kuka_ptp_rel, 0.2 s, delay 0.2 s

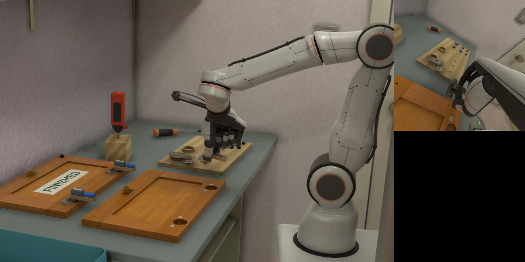R joints 10 -19 133 -66 83 90, 383 -202 872, 10 -6 -99, -25 -97 3, 3, tips 25 48 154, 26 82 156, 9 63 90, -14 60 80, -31 59 73. Torso joints 317. Camera 274 1383 1391, 10 -96 -26, -99 -11 3

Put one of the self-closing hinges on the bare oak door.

PTP_REL {A1 -7.67, A2 -2.36, A3 1.97, A4 -0.96, A5 5.80, A6 3.51}
GRIP(0.0)
